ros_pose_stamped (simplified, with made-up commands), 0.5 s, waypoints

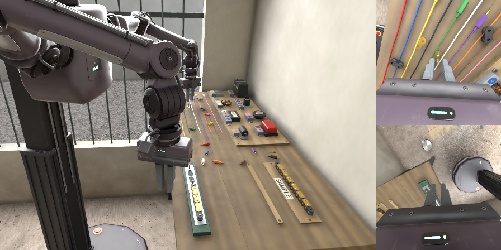R 423 -335 194, 0 0 -100, -100 9 0, 10. L 349 617 51, 0 0 -100, 76 65 0, 17. Base. Camera 538 -833 596, -12 89 -44, 99 14 2
right_pose: {position: {x: 0.4235, y: -0.3348, z: 0.1936}, orientation: {x: 0.675, y: -0.738, z: 0.001, w: 0.000}}
right_gripper: {position: 0.0102}
left_pose: {position: {x: 0.3493, y: 0.6173, z: 0.0507}, orientation: {x: 0.420, y: 0.907, z: 0.000, w: 0.001}}
left_gripper: {position: 0.0170}
base: {forward: 0.0000, left: 0.0000, turn_left: 0.000}

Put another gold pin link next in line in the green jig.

right_pose: {position: {x: 0.4232, y: -0.3355, z: 0.1933}, orientation: {x: 0.675, y: -0.738, z: 0.001, w: 0.000}}
left_pose: {position: {x: 0.3495, y: 0.6178, z: 0.0464}, orientation: {x: 0.411, y: 0.912, z: -0.002, w: 0.000}}
